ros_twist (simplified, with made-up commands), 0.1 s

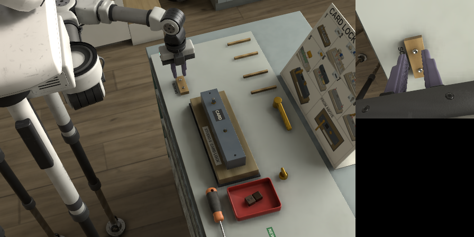R 542 196 911, -1 0 -100, 100 0 -1, 22. Base. Camera 374 -912 2013, 8 64 -77, 97 -24 -10

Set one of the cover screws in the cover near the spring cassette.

twist: {linear: {x: 0.000, y: 0.000, z: 0.000}, angular: {x: 0.00, y: 0.00, z: 0.00}}
gripper: {position: 0.022}
cmd_vel: {linear: {x: 0.000, y: 0.000}, angular: {z: 0.00}}
